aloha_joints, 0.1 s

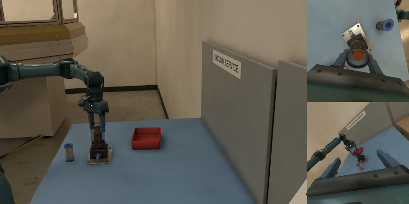R joints 11 17 -11 141 -124 61 10, 399 -40 284, 56 83 -8, 74 -54 -40, 110. L joints 88 55 -89 84 89 -89 112, 516 344 134, 0 0 -100, -99 12 0, 57. Torso joints 399. Base. Camera 1398 -575 596, -52 81 -27, 84 54 -3
[1.533, 0.958, -1.552, 1.462, 1.554, -1.560, 1.949, 0.52, 0.189, 0.289, -0.195, 2.467, -2.169, 1.072, 0.182, 1.00, 0.399, 0.000, 0.000, 0.000]

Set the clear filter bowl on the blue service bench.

[1.540, 0.960, -1.548, 1.467, 1.556, -1.569, 1.952, 0.44, 0.187, 0.290, -0.194, 2.469, -2.168, 1.072, 0.182, 1.00, 0.399, 0.000, 0.000, 0.000]
